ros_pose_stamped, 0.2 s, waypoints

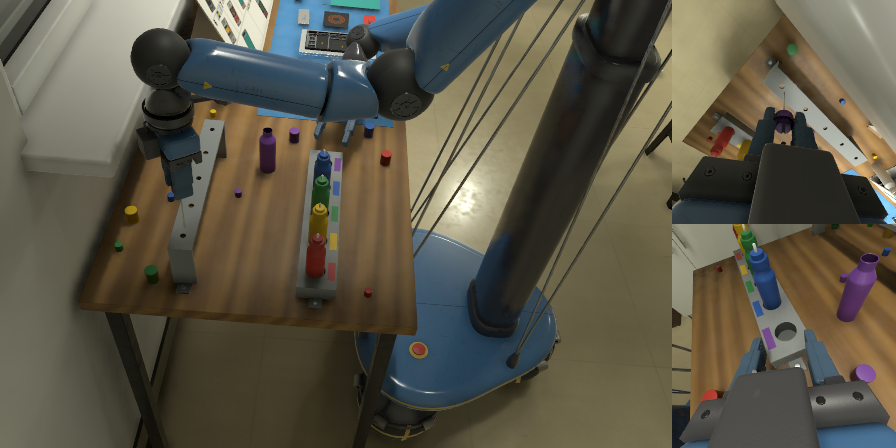R 349 -35 67, 23 84 -50, 97 -26 0, 50. L 584 281 209, 1 0 -100, 57 -82 1, 24. Base. Camera 367 957 891, -3 -67 -74, -100 -4 8
right_pose: {position: {x: 0.3492, y: -0.0355, z: 0.0672}, orientation: {x: -0.687, y: -0.527, z: -0.397, w: 0.305}}
right_gripper: {position: 0.0500}
left_pose: {position: {x: 0.5843, y: 0.2814, z: 0.2085}, orientation: {x: 0.955, y: 0.298, z: 0.005, w: 0.002}}
left_gripper: {position: 0.0243}
base: {forward: 0.0000, left: 0.0000, turn_left: 0.000}

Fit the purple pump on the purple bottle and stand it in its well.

right_pose: {position: {x: 0.3496, y: -0.0356, z: 0.0671}, orientation: {x: -0.687, y: -0.527, z: -0.397, w: 0.304}}
left_pose: {position: {x: 0.5696, y: 0.2425, z: 0.2159}, orientation: {x: 0.896, y: 0.445, z: 0.004, w: 0.001}}
left_gripper: {position: 0.0001}
